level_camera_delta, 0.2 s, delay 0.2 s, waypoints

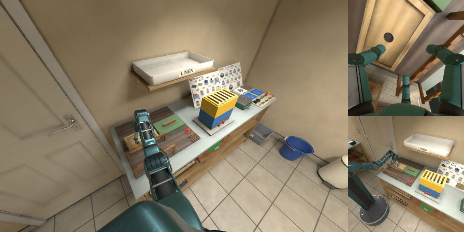R -211 635 502, 1 100 -1, 61 -2 -79, 97, tips 0 -57 153, 49 28 153, -49 28 153. Base. Head 55 42. Camera 1594, 0 67 74, 100 0 0

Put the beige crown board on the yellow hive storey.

R498549499501504501501t500500500i500500500m500500500 B499500500
